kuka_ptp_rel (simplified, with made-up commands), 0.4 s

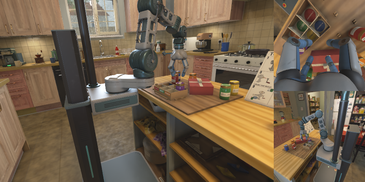R joints 42 -62 6 116 1 58 17, 489 -3 144, 0 -1 -100, 100 4 0, 67, tips 0 -43 157, 43 0 157, 0 43 157, -43 0 157. Torso joints 580. Base. Camera -132 -802 365, 34 88 -32, 92 -38 -6

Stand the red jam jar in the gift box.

PTP_REL {A1 -10.90, A2 4.75, A3 9.91, A4 -12.02, A5 0.03, A6 2.16, A7 6.12}
GRIP(67.6)
